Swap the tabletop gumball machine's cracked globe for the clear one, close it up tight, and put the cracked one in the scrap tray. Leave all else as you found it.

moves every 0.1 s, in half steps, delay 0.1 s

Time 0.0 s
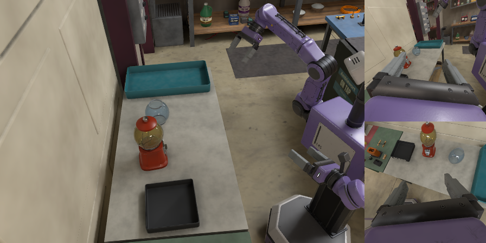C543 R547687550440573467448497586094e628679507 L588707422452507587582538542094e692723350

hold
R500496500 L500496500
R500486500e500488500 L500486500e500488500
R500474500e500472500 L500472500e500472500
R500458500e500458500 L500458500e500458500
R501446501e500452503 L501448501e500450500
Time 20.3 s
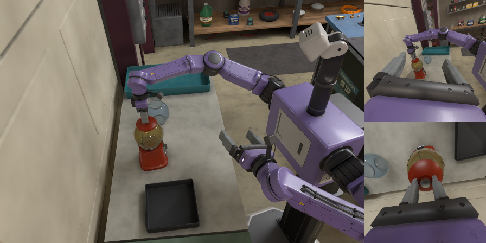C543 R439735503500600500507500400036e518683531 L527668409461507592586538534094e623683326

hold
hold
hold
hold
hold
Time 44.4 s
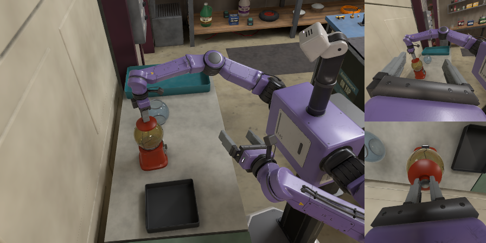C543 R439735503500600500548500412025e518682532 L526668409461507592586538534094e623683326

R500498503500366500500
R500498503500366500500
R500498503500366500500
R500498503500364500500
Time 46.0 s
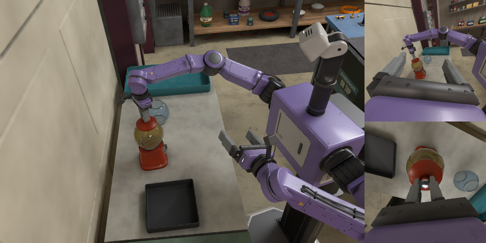C543 R439734503500600500436500577025e518682531 L526668409461507592586538534094e623683326

R500496503500366500500
R500496503500364500500
R500496503500364500500
R500496503500366500500
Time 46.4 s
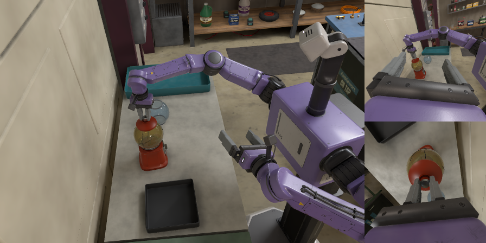C543 R439734502500600500400500504025e518682531 L526668409461507592586538534094e623683326

R500496503500366500500
R500498503500368500500
R500498503500374500500
R500498503501414501500
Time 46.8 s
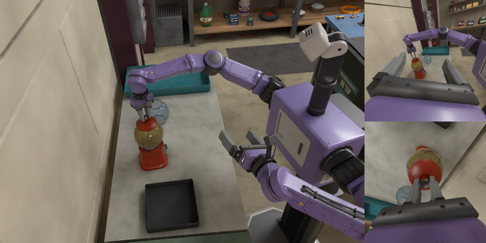C543 R439734503500600500431500428025e518682531 L526668409461507592586538534094e623683326

R500498503501458501500
hold
R500500503500498500500
hold
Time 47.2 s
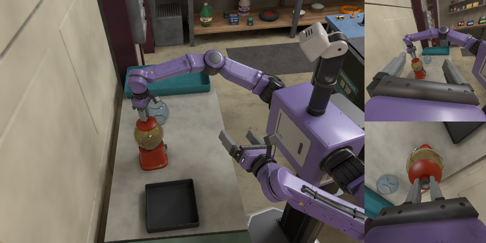C543 R439734503500600500463500407025e518681531 L527668409461507592586538534094e623683326

hold
R503484506500516500500
R509470514500532500500
R527462538500544500500
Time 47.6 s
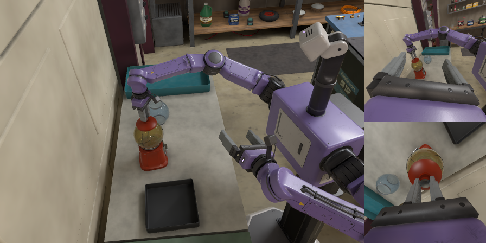C543 R439733503500600500462500408025e518681531 L527668409461507592586538534094e623683326

R547470563500544500500
R562496580500544500500
R565528586499544499500
R559558580500544497500
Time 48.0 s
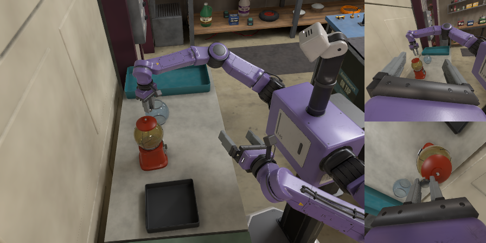C543 R446728512499600500438500421025e525678542 L527668409461507592586538534094e623683326

R552576573500544497500
R547586566501544499500
R547590560500544500500
R544592557500544500500
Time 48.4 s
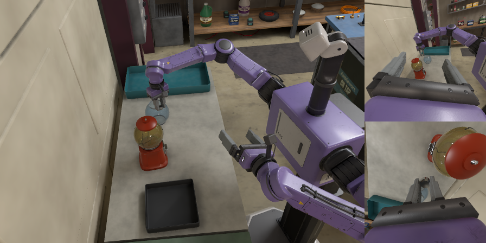C543 R456740526500600500419500441025e533684559 L526668410461507592586538534094e623683326

R543594556500544500500
R539596555500544500500
R537598550500544500500
R534602548500544500500
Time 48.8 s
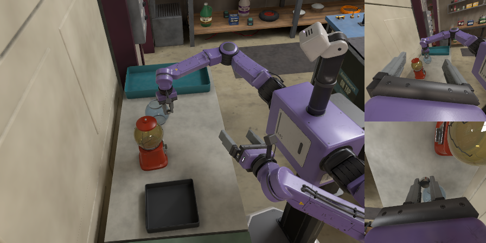C543 R464757536499600500406499466025e541695569 L527668410461507592586538534094e623683326

R534604545500544500500
R532604542500544500500
R529604539500544500500
R526602534500544500500
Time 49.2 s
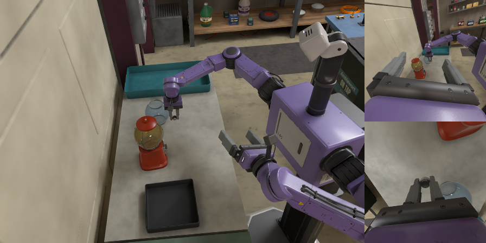C543 R470776545500600500400500493025e547704574 L527668409461507592586538534094e623683326

R522600529500542500500
R517590522500542500500
R512580517500544500500
R506564508500544500500
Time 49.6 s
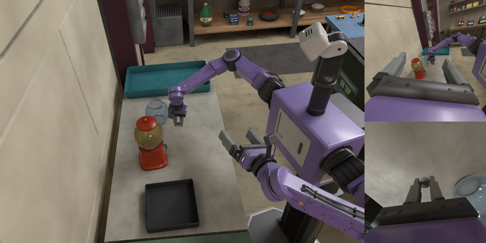C543 R474795550500600500402500520025e547707575 L527668410461507592586538534094e623683326

R503552506500540500500
R501538501500526503500
R500526500
hold
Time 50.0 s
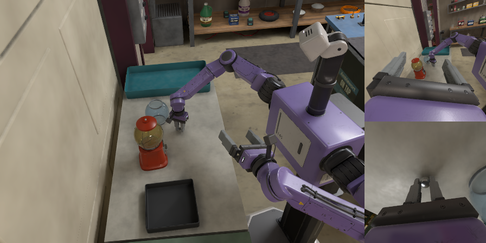C543 R475805552500600500410500544025e544707572 L526668409461507592586538534094e623683326

R500504500500500500500
hold
hold
R500506500
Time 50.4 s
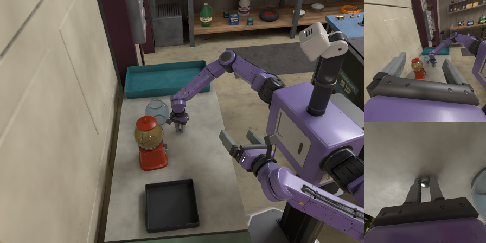C543 R475807552499600500411500545025e543707572 L527668409461507592586538534094e623683326

R500508500
hold
hold
hold
R500510500500500500517
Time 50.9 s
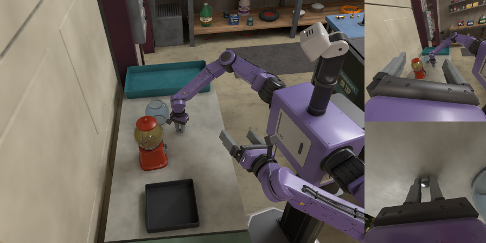C543 R475807552500600500411500545025e543707572 L527668409461507592586538534094e623683326

hold
hold
hold
R499492501497506503500
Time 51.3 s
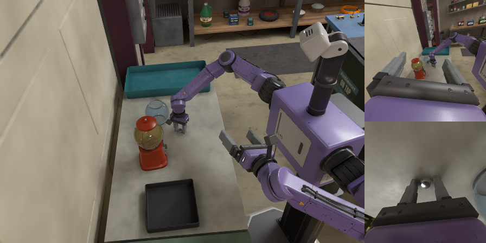C543 R475808552500600500411500545042e542707572 L527668409461507592586538534094e623683326

R497472500496516507500
R494440497492524511500
R494408492492528514500
R488386483492528514500
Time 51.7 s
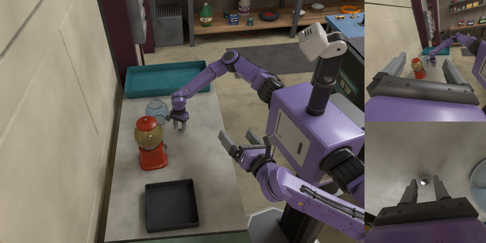C543 R474801551495600497416498554042e547708575 L526668409461507592586538534094e623683326

R481378473492530514500
R471378464492530511518
R464380457492530511500
R461382451492528511500
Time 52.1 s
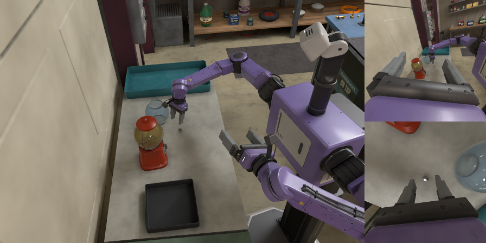C543 R471779546486599493428494569060e557714579 L527668410461507592586538534094e623683326

R461386448490528513500
R458388445490528513500
R457390441490530513500
R453392437492530514500
